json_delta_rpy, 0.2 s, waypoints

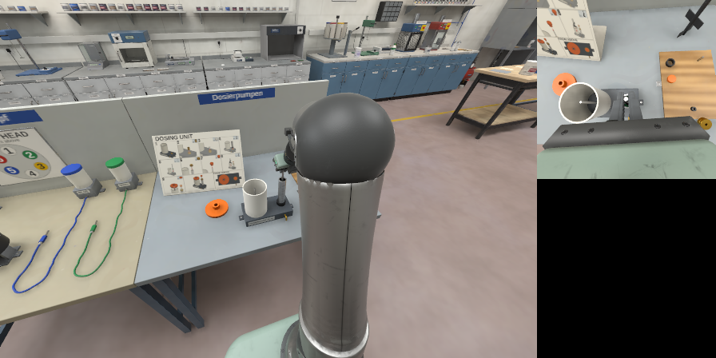R 572 -110 1092, 55 3 -84, 5 -100 0, 7. Base. Head -17 41. Camera 13 125 1570, 72 -22 -66, -30 -96 0

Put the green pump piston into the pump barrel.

{"arm": {"position": {"x": 0.1, "y": -0.2, "z": 0.1}, "rotation": {"roll": -0.1, "pitch": -0.3, "yaw": -0.2}, "grip": 0.27}, "base": {"forward": 0.5, "left": 0.1, "turn_left": 0.0}}
